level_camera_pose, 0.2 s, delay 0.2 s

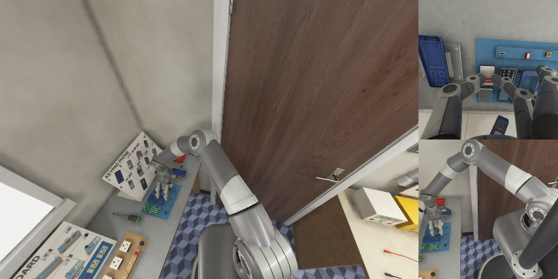R -296 952 483, 0 100 0, -25 0 -97, 10, tips 0 -18 176, 30 106 171, 0 16 179, -30 106 171. Base. Camera 1001, 0 71 70, 100 0 0
R426738371500600500475500403010t500500500i500500500m500500500r500500500 B500500500

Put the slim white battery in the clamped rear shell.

R426737371500600500475500403000t500505498i500495503m500491497r500495503
